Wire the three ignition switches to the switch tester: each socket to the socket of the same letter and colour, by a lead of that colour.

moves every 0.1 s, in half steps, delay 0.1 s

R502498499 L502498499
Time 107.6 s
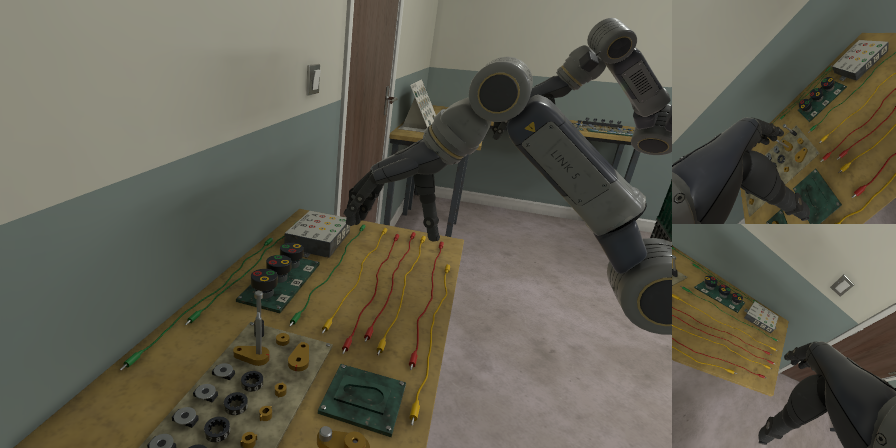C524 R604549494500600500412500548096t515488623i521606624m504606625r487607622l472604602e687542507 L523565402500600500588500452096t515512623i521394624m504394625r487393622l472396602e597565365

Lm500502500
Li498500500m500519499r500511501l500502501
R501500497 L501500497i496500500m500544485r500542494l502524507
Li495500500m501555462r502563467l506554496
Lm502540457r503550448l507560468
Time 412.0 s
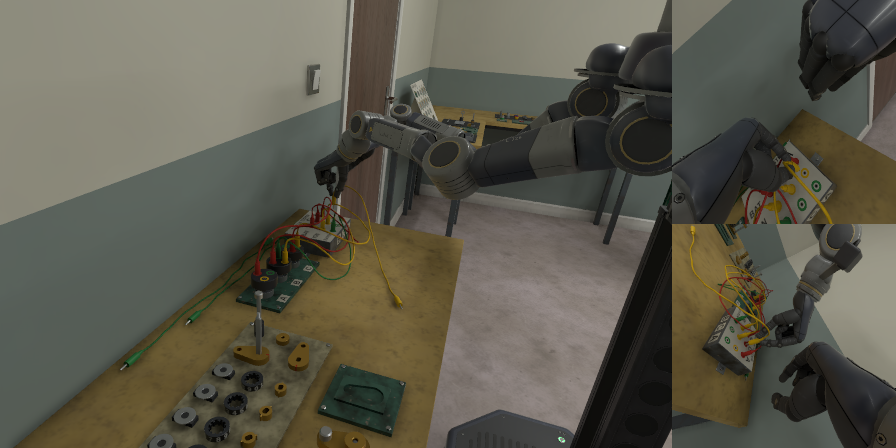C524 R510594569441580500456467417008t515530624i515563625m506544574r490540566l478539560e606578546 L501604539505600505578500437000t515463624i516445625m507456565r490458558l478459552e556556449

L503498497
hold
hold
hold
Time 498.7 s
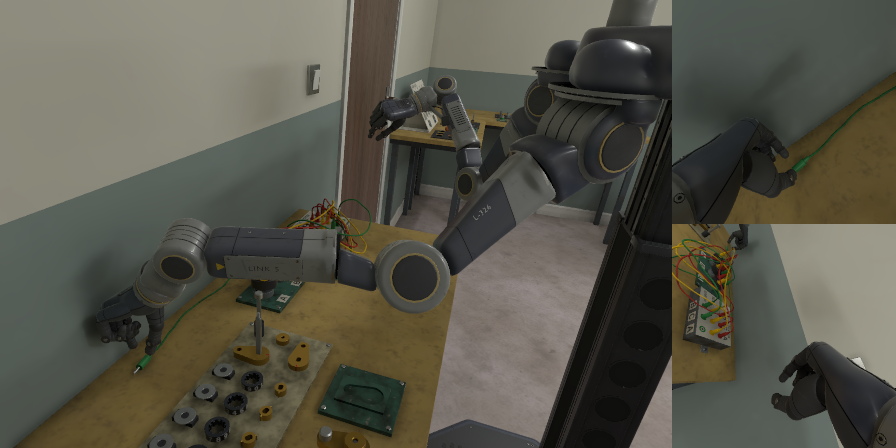C524 R530571578447581526424468443008t515530625i516563626m506543574r490540566l478539559e598590535 L424622396499600500594501466009t515470624i515436626m506456575r490460566l479461559e526573379

L499510498500490500500
L499522496501480502500
L501530498501480502500
L502528499500484500500
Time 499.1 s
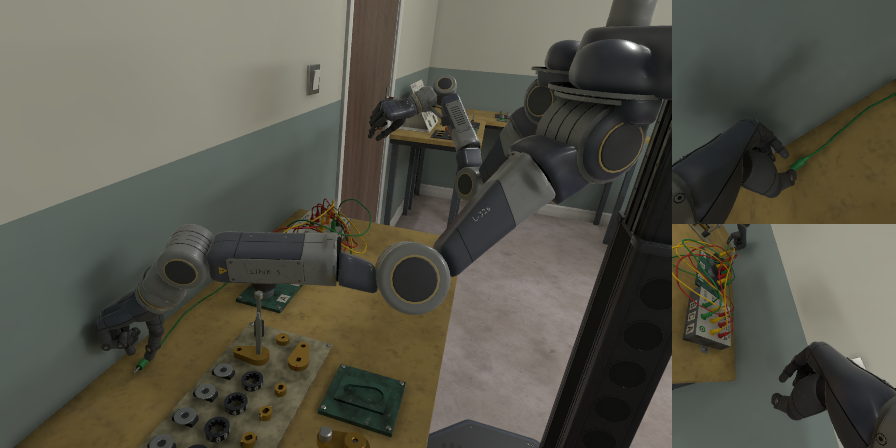C524 R530571578447581526424468443008t515530625i516563626m506543574r490540566l478539559e598590535 L424627395498600501597502477009t515470624i515436626m506456575r490460566l479461559e527575380

L502522499500490500500
L502516499
hold
L502502499
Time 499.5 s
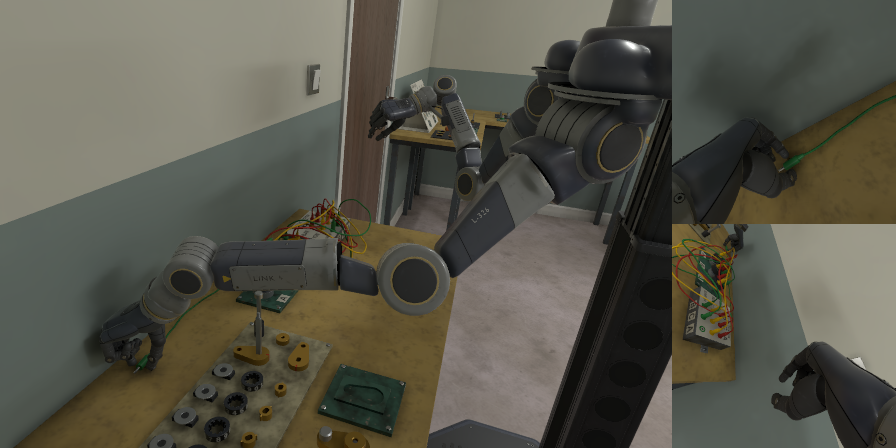C524 R530571578447581526424468443008t515530625i516563626m506543574r490540566l478539559e598590535 L424630395498600501598502481009t515470624i515436626m506456575r490460566l479461559e527575381

hold
hold
Lt500496500i501506500
Lt500495500
Li501507500
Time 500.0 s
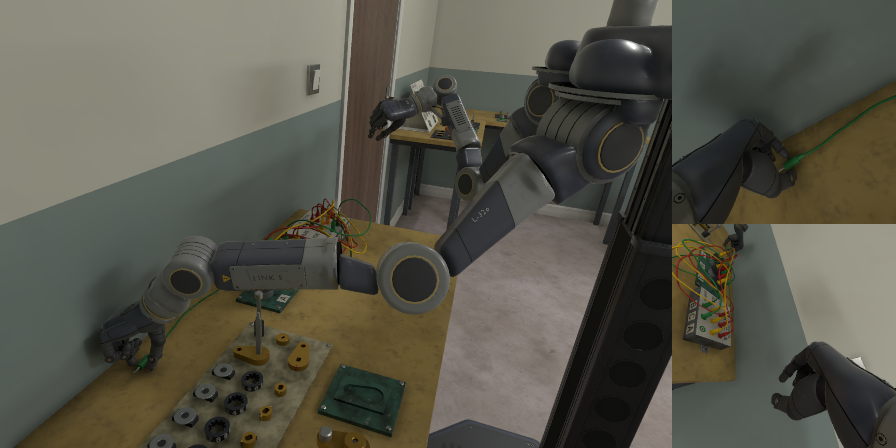C524 R530571578447581526424468443008t515530625i516563626m506543574r490540566l478539559e598590535 L423630395498600501598502481009t515471624i515438626m506456575r490460566l479461559e527575381

Lt500495500i501507500
Lt500495500i501507500
L504504499t500497499i500504498
Lt501493498i501508497m500500498r500500499l500500499
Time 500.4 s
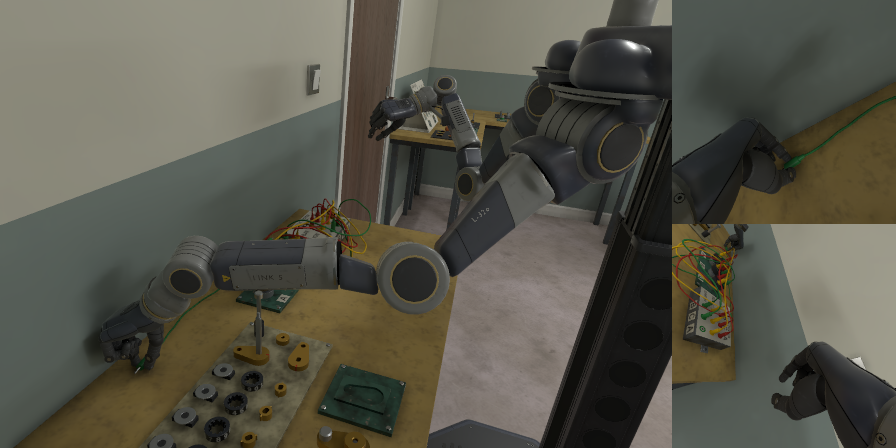C524 R530571579447581526424468443008t515530625i516563626m506543574r490540566l478539559e598590535 L423630395498600501598502481002t515467625i516444627m506456575r490460566l479461559e527575381

Lt501489496i502511495m500500497r500500497l501500497
Lt501487496i502512495m500500497
L504502499i502513496m500500497r500500497l501499497
L504498499i502512496m500500497r500500497l501500497
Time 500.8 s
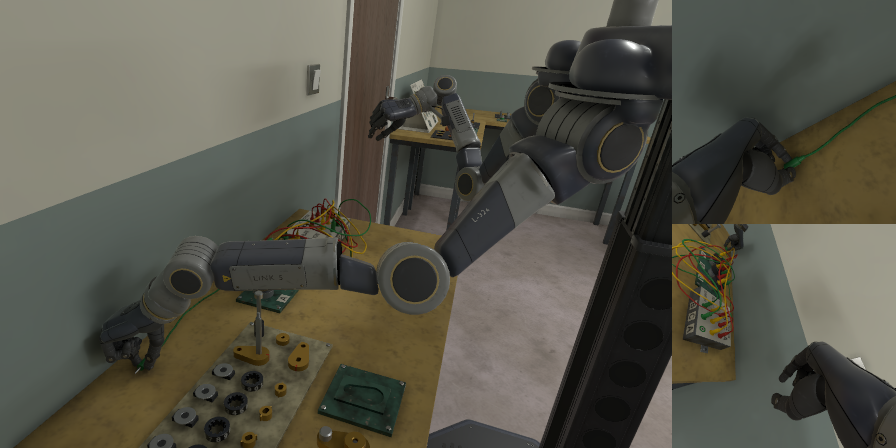C524 R530571579447581526424468443008t515530625i516563626m506543574r490540566l478539559e598590535 L423630395498600501598502481001t515466624i516445625m506456572r490460564l479461557e527575381

L504476499m500500497r500500497l500500498
L504450499t502487496m500500497r500500497l500500498
L507422502e499490482
L509412503m500500497r500499497l500499498e496486480
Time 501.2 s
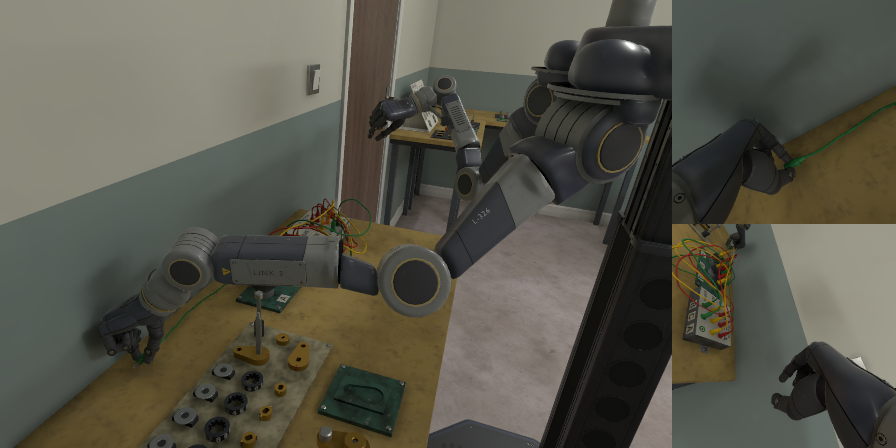C524 R530571578447581526424468443008t515530625i516563626m506543574r490540566l478539559e598590535 L424623395498600500598502481001t515466624i516446626m506456568r490460560l479461554e528575378

L507442502
L502480501m500500497
Lm500500497r499499499l500499499
hold
